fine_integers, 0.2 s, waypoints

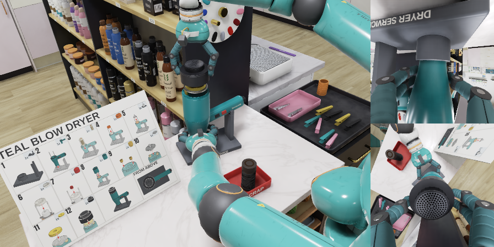R 568 -314 311, 2 0 -100, 99 15 2, 75, tips 0 -48 146, 12 45 147, -12 44 147. L 571 -313 84, 50 -80 -34, 85 53 1, 51, tips 0 34 145, 12 -32 147, -12 -35 147. Base. Camera 197 410 735, 40 -69 -60, -89 -45 -8
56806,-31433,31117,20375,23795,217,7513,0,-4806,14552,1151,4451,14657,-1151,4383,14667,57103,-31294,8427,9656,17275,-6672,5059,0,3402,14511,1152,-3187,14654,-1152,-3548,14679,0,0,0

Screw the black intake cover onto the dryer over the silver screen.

56777,-31427,29760,20377,23799,222,6072,0,-1765,14070,1151,2051,14359,-1151,1884,14269,57079,-31234,8460,9627,17287,-6672,3559,0,538,13624,1152,-1112,14154,-1151,-1171,14090,-19,-11,0
